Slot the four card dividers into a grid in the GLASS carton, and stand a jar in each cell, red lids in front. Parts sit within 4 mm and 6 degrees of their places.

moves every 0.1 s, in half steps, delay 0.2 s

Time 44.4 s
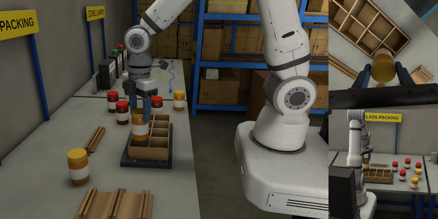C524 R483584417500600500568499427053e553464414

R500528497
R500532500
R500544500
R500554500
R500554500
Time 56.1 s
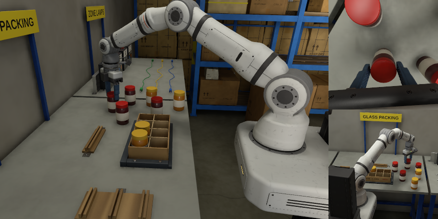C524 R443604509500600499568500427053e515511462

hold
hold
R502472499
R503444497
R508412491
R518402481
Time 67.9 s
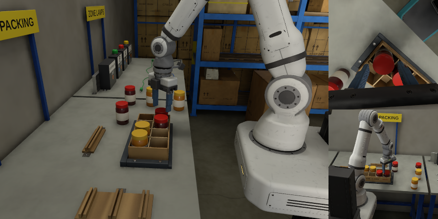C524 R499592464500600500568500427069e555465433

R479498611
R479502613
R479502613
R479504613
R476504613
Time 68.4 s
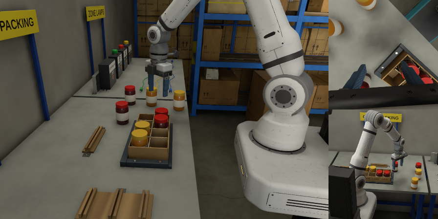C524 R494588490500600500568500427076e550471446

R478506612
R478508612
R480512608
R482516589
R488520563
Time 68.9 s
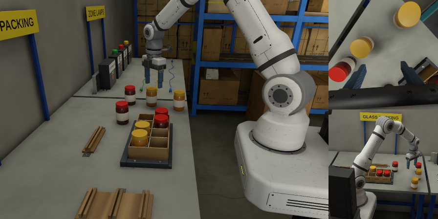C524 R488590519500600499568500427076e543484463

R495514534
hold
hold
hold
hold
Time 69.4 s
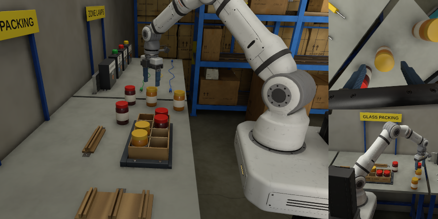C524 R486593530500600500568500427076e540490468

R500520497
R499540496
R500550497
R499544498500500500466
R502530499
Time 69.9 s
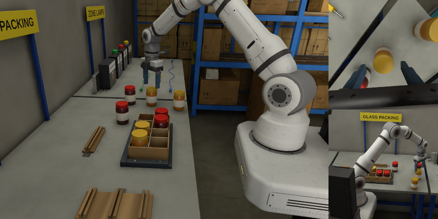C524 R486599529500600500568500427076e539492470

R500514500
hold
hold
hold
hold
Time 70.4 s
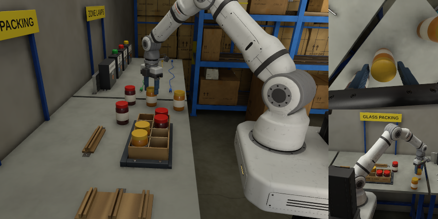C524 R486604529500600500568500427054e538494471

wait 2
R500474497
R501446492
R501422470
R499416448
R497424426
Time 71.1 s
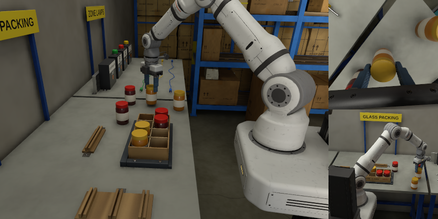C524 R486597528500600500568500427053e540489467

R498438412
R498454401
R497464396
R496474395
R496480395
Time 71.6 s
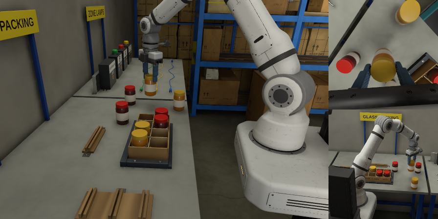C524 R486581507500600500568500427053e546475451

R498484394
R496486392
R498490391
R496494395
R498496412
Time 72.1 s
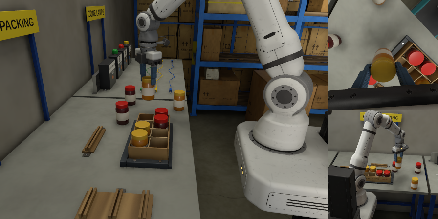C524 R485577480500600500568500427053e552467436

R497496436
R500498466
hold
hold
hold
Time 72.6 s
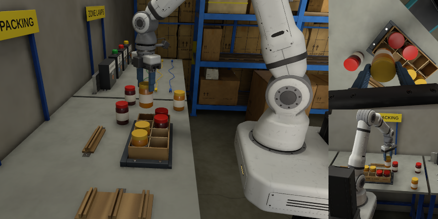C524 R484576463500600500568500427053e554465429

R500518500
R501538502
R501548502
R500544500
R502538499
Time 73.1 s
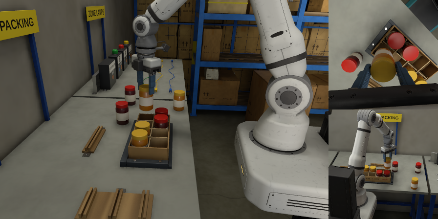C524 R484582463500600500568500427053e551467431

R500536500
R500544500
R500554500
R500554500
R500546500
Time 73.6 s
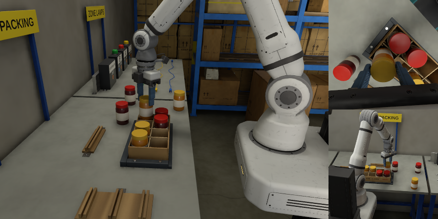C524 R485593463500600500568500427053e544470434

R500530500
R500518500
hold
hold
hold
